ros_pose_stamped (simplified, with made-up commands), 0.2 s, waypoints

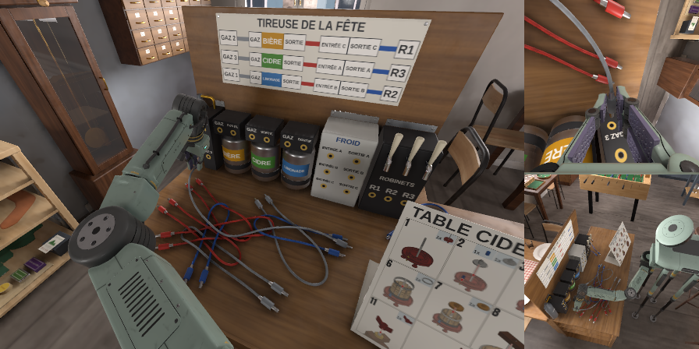R 738 492 91, 20 27 -94, -4 96 27, 15. Base. Camera 236 33 561, 72 30 -63, 38 -92 0
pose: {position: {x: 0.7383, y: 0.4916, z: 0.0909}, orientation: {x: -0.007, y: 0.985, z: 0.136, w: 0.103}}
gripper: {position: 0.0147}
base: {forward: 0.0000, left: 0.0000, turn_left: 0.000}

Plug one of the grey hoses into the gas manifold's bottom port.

pose: {position: {x: 0.7627, y: 0.4991, z: 0.0739}, orientation: {x: 0.015, y: 0.983, z: 0.152, w: 0.100}}
gripper: {position: 0.0004}
